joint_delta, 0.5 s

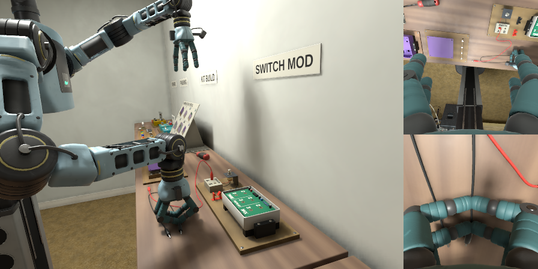R joints -3 41 -22 107 36 -86 28, 363 -281 -5, 0 1 -100, 100 0 0, 0, tips 19 -3 110, 19 6 110, -19 5 109, -19 -5 109. L joints 119 2 -102 55 -60 98 -38, 519 -5 437, 0 0 -100, 0 -100 0, 112, tips 19 66 131, 19 -66 131, -19 -66 131, -19 66 131. Torso joints 825. Base. Camera 235 -852 361, 35 91 -21, 92 -37 -7

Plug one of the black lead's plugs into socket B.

R502513514537516467511500t500513487i500479480m500481481r500518481
